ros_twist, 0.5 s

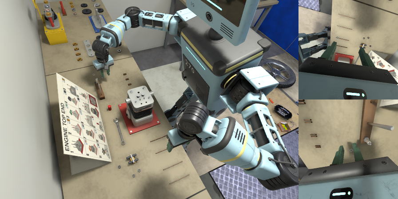R 528 -312 79, -1 1 -100, 98 21 0, 28. L 397 330 277, 0 0 -100, 100 1 0, 70. Base. Camera 653 502 920, -30 -51 -81, -91 40 8

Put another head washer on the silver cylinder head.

right_twist: {linear: {x: 0.024, y: -0.092, z: -0.084}, angular: {x: 0.02, y: 0.00, z: 0.09}}
right_gripper: {position: 0.028}
left_twist: {linear: {x: 0.000, y: 0.000, z: 0.000}, angular: {x: 0.00, y: 0.00, z: 0.00}}
left_gripper: {position: 0.070}
cmd_vel: {linear: {x: 0.000, y: 0.000}, angular: {z: 0.000}}
